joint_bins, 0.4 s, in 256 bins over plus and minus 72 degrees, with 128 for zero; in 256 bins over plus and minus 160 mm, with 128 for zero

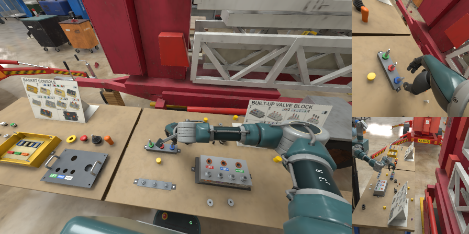R joints 75 26 -99 117 37 -63 66, 437 96 153, -1 1 -100, 79 62 0, 37, tips 15 22 124, 24 74 125, 6 73 125, -10 40 65, -21 39 59. Torso joints 830. Base. Camera 131 13 698, 64 13 -76, 19 -98 0

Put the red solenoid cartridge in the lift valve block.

124 107 129 111 125 121 135 102 128 123 129 128 130 129 128 129 129 128 127 130 128 128 130 128 128 128 128
